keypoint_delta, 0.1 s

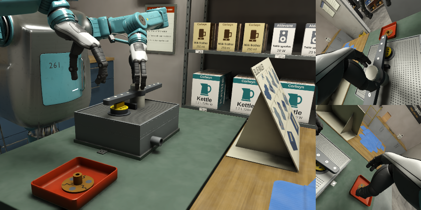R -178 114 678, 0 100 0, 89 0 -47, 70, tips 15 4 124, 24 90 125, 6 89 125. L -65 169 891, 0 100 0, -30 0 95, 59, tips 15 -9 125, 24 -84 125, 6 -83 125. Base. Camera 348, 1 26 96, 100 -3 0

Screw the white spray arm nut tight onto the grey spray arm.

R500500500496500502504500498t500500500i500500500m500500500 L501504499476499486519501519t500499500i500500500m500500500 B500500500
